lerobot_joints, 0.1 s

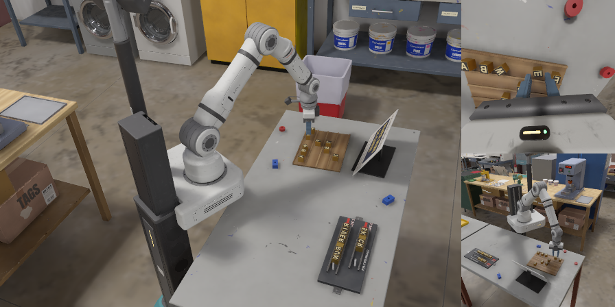R joints -2 45 101 -1 34 46, 610 16 56, 0 -1 -100, 69 73 0, 27. Torso joints 598. Base. Camera -589 -1168 1244, 44 66 -61, 79 -60 -9
{"j1.pos": -1.8, "j2.pos": 45.0, "j3.pos": 100.6, "j4.pos": -0.6, "j5.pos": 34.1, "j6.pos": 45.6, "grip.pos": 25, "t1.pos": 597.6, "forward.pos": 0.0, "left.pos": 0.0, "turn_left.pos": 0.0}

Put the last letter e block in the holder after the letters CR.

{"j1.pos": -1.8, "j2.pos": 45.7, "j3.pos": 100.5, "j4.pos": -0.6, "j5.pos": 33.6, "j6.pos": 45.6, "grip.pos": 25, "t1.pos": 597.5, "forward.pos": 0.0, "left.pos": 0.0, "turn_left.pos": 0.0}
